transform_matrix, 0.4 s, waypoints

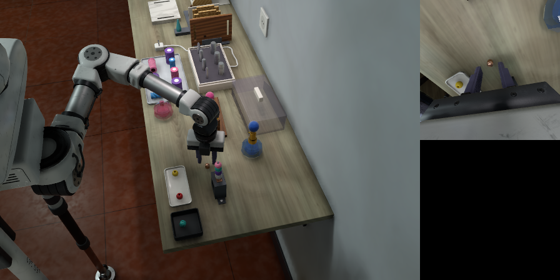R 646 115 43, 0 1 -100, 95 -31 0, 36. Camera 521 -637 1020, 12 64 -76, 98 -21 -3
matrix: 0.315 0.949 0.000 0.646 0.949 -0.315 0.009 0.115 0.008 -0.002 -1.000 0.043; gripper: 0.036

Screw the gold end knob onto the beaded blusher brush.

matrix: 0.315 0.949 0.000 0.647 0.949 -0.315 0.009 0.115 0.009 -0.003 -1.000 0.014
